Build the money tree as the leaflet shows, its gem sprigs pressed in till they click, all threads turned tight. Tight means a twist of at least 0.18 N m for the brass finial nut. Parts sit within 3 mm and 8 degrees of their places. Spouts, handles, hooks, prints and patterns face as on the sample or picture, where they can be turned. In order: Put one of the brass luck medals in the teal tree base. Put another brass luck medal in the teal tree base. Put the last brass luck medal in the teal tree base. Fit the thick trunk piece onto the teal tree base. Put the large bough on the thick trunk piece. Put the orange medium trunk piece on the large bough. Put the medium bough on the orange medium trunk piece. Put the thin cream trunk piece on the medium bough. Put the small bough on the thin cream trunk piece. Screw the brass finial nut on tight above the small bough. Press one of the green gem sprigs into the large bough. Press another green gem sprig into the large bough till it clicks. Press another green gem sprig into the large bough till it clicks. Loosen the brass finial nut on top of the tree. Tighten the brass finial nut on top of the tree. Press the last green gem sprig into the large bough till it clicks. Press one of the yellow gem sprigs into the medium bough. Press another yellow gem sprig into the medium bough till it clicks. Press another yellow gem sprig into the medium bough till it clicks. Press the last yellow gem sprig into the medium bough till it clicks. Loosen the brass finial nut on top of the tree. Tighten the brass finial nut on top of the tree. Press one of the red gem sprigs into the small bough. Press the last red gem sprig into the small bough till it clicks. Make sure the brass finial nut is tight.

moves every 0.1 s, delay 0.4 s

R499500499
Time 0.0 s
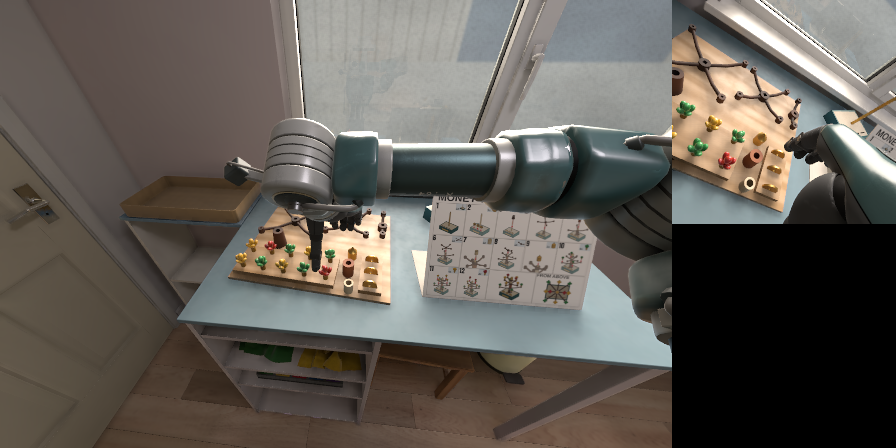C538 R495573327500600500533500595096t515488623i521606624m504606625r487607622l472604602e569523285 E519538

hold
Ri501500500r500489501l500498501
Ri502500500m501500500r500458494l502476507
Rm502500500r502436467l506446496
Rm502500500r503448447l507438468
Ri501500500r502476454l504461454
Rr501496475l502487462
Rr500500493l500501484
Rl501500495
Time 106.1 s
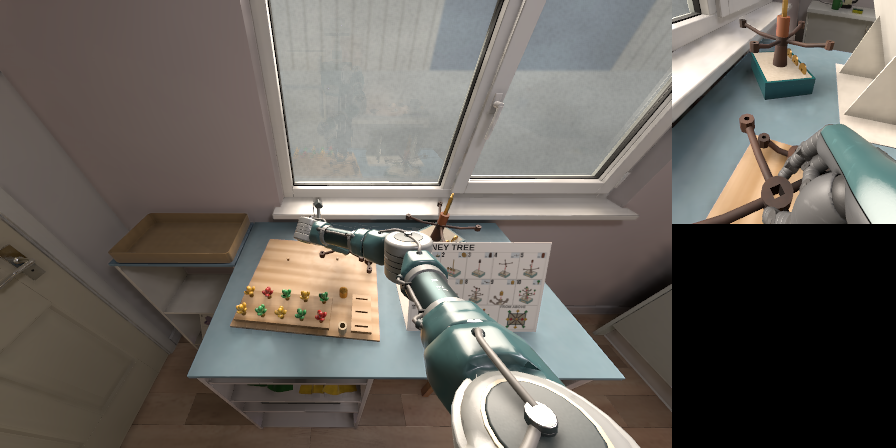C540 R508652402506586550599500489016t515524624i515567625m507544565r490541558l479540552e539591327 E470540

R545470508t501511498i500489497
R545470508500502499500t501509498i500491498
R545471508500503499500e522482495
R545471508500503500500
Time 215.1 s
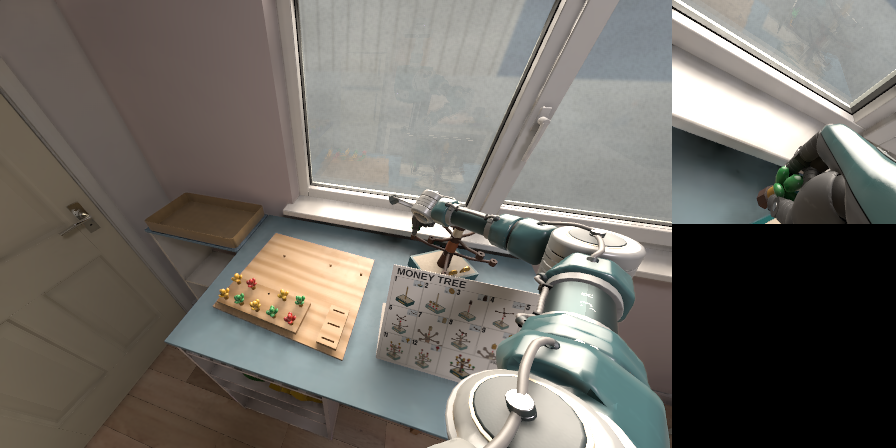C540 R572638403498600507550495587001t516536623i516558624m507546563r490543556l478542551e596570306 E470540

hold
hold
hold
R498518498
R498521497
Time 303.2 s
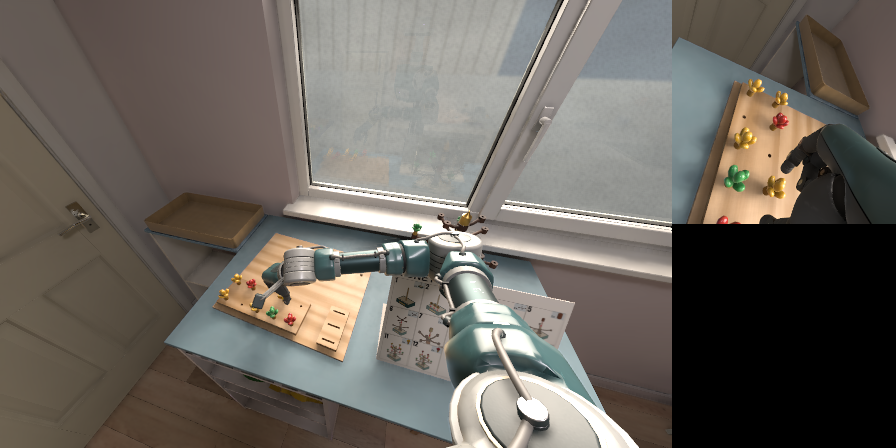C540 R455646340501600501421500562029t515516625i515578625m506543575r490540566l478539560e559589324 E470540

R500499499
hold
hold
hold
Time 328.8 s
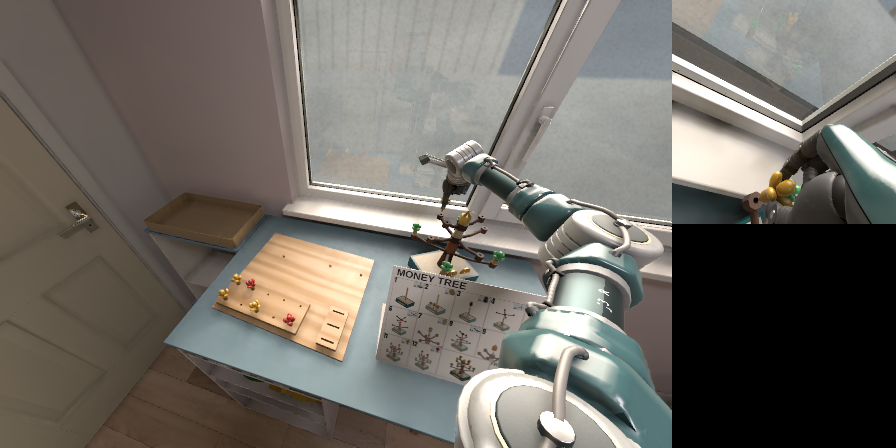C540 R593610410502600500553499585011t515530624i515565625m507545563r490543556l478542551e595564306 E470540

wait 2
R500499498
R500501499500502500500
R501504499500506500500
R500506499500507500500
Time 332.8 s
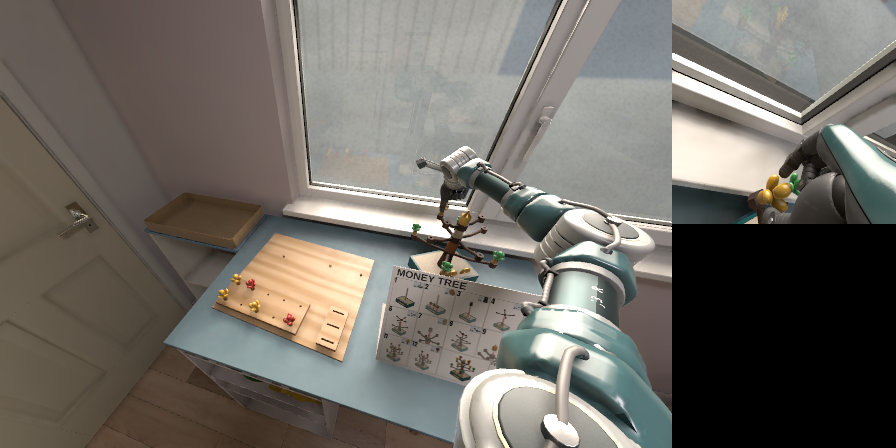C540 R593614410501600500559499581019t515523624i515571625m506543573r490541563l478540557e594564307 E470540

Rr500499501
hold
hold
R499500498500498501500t501505500i500495500
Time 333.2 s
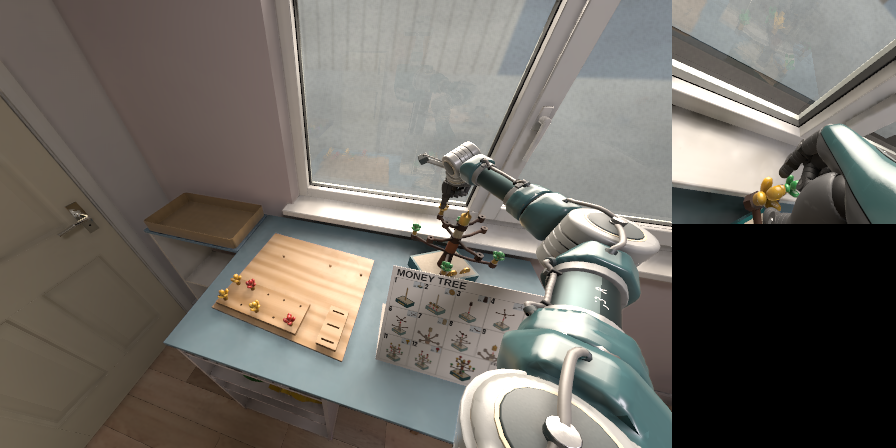C540 R593611410501600500559499581019t515523624i515571625m507543574r490541565l479540559e595563306 E470540

R498502498500496501500t500511500i500490500
R498504498500495500500i500489500
R498504498501496500500t501510498i501490498m500500499r500500499l501500499
R499504498500498500500t500499500i500499500m500501500r500501500l501500500
R499504498500499500500t501502499i501496499
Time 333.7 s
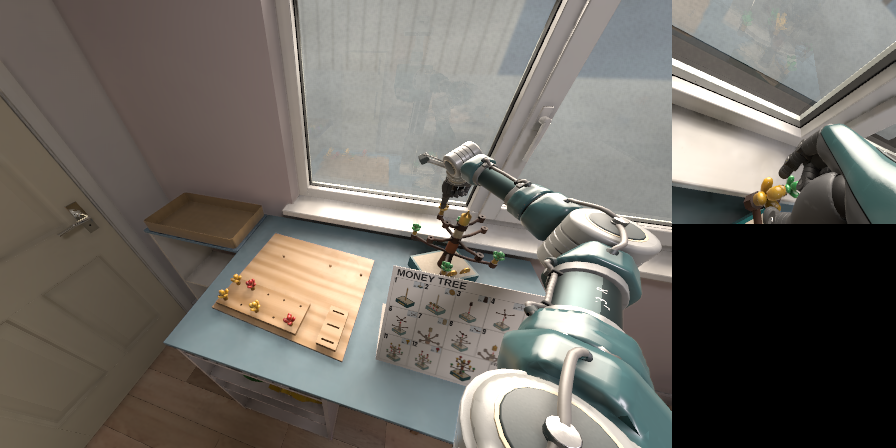C540 R593611410500600500557500582016t515525624i515569625m507543574r490540566l478539559e595563306 E470540

R498505498t501513496i502485495m500500498r500501498l500500499
R499507498t503526489i505473488m500500497r500500497l500500497
R498509498t504530486i506469485
R498511498t504528488i506471486m500500497r500500497
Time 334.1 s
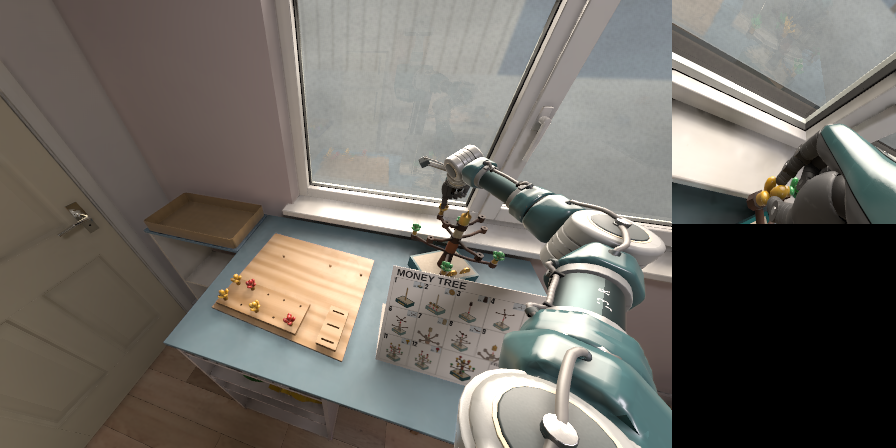C540 R593613410500600500553500585005t515533624i516561625m507544574r490540566l479539559e595564305 E470540

R499513498t504526489i506472487m500500497r500500497l501501498
R499515498t504524490i505474488m500500497l501501498
Rt503521492i504477490m500500497r500500497l501501498
Rt503518493i504479492m500500497l500500498
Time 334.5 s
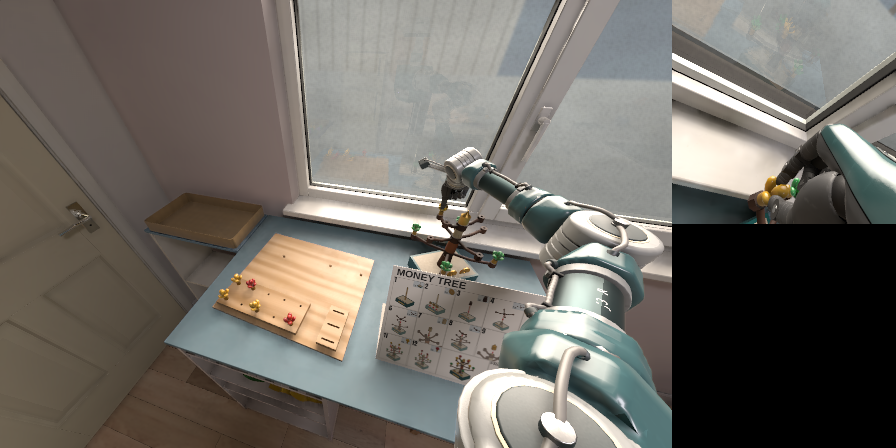C540 R593614411500600502553498585002t515535623i516560625m507544571r490540563l479540557e596564306 E470540

Rt502517494i502480492m500500497r500501497l500500498
Rt503515495i497482493m500500497l500500498
R498511498498501499500i499483493m500500497r500501498l500501498
R499509497498508499500t507514496m500501498r500501498
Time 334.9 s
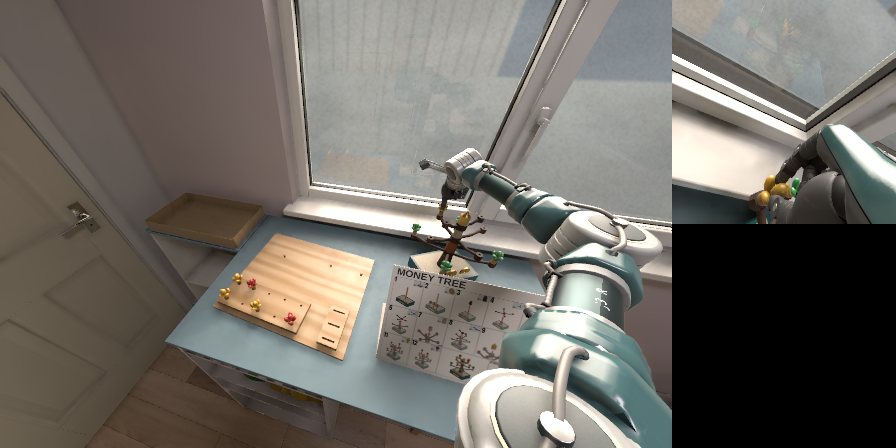C540 R594614411500600503553498585002t515536623i517560625m507544568r490540560l479541555e596564307 E470540

R500507497498515499500i501484494
R500505497498518499500r500501499
R499503496499518499500r499501499
R499502495499512499500
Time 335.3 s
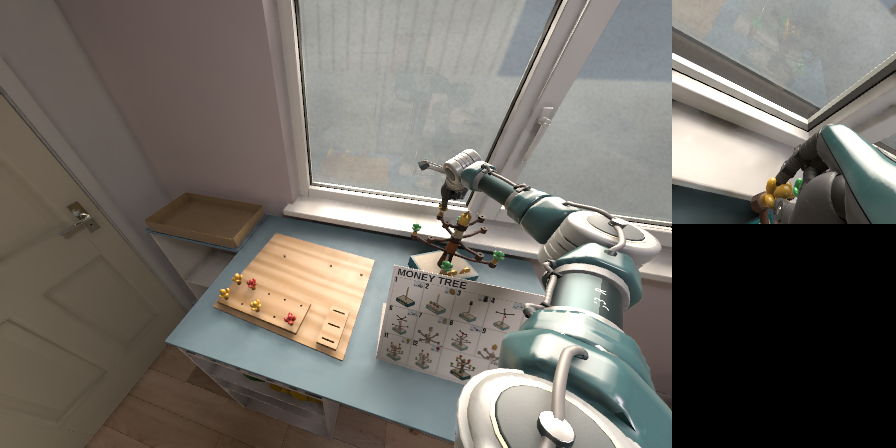C540 R593615411499600502554498584001t509536622i517560625m507544564r490541557l478541552e596564307 E470540

hold
hold
R499502495499508500500
R499501495499515500500t512511497i502485495
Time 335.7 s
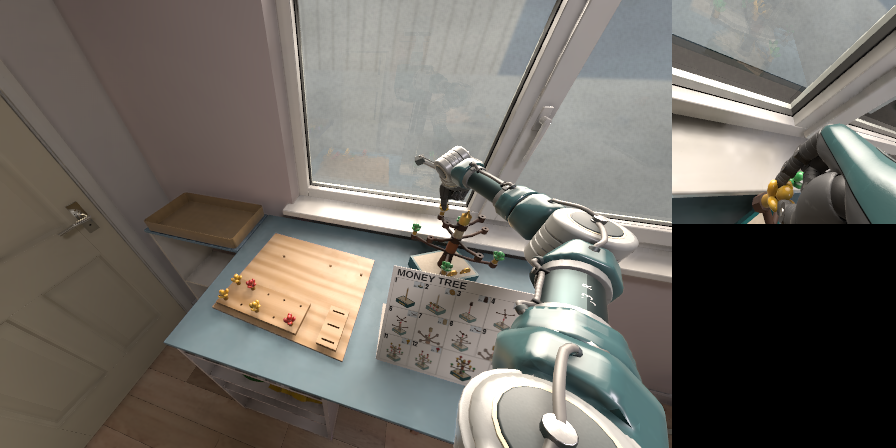C540 R593615411500600502572499569001t504536622i517560625m507545563r490542556l478541551e592565309 E470540

R499500495499517499500
R499499495499516499500
R499499495499511500500t513510498i500486495
Rt514509498i499487495
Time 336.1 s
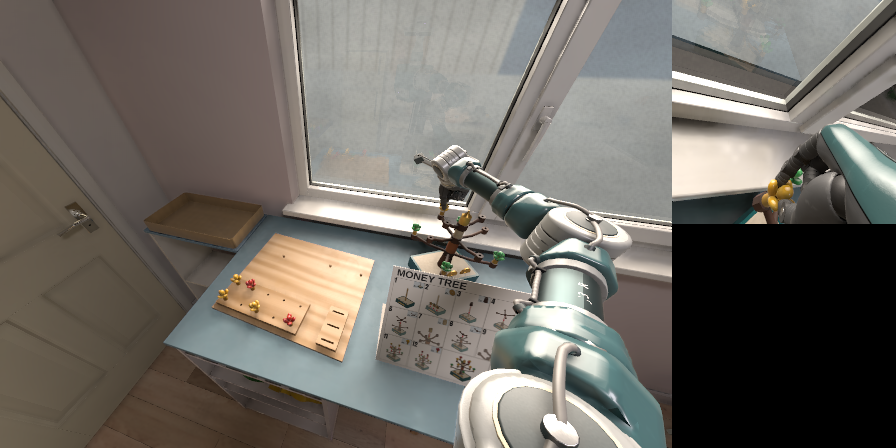C540 R593615410500600502578499563001t504537622i517560625m507545563r489543556l478542551e591565310 E470540

Rt514508499i499488496
hold
R499500494499503500500t515507499i499489496
R499500495499508500500i499489496
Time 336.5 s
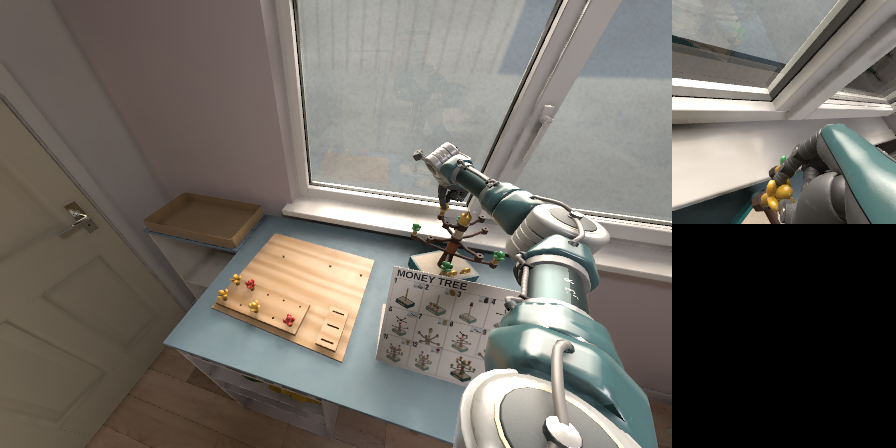C540 R593615410500600502587499549000t504537622i519559625m507545563r489543556l478542551e587566312 E470540

R500500496499513500500t515505499i499490496
R499500496499510499500t515505500i499491497
R499500495499505499500t517505500
R499500495t517508499i499489496
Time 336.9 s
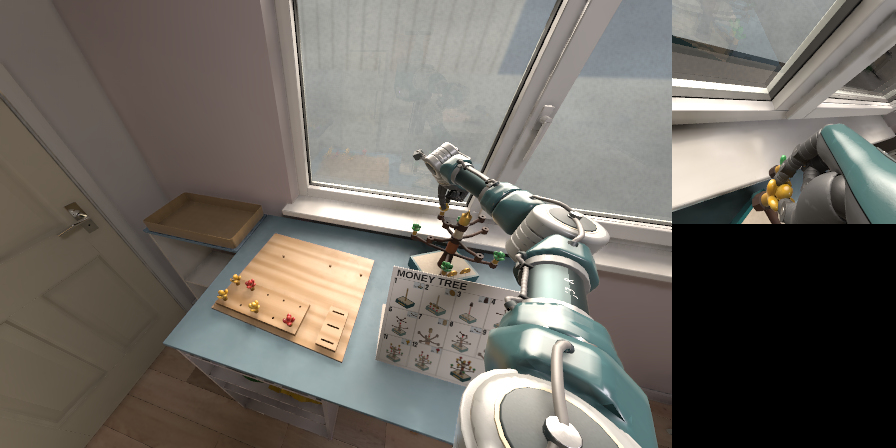C540 R593615410500600502588499548000t504537622i518560625m507545563r489543556l478542551e587566312 E470540

hold
R499500496498501500500t513506499i500492497
R499501496498494500500t504502500i500497499
R500501496499486500500t499500500i500501500
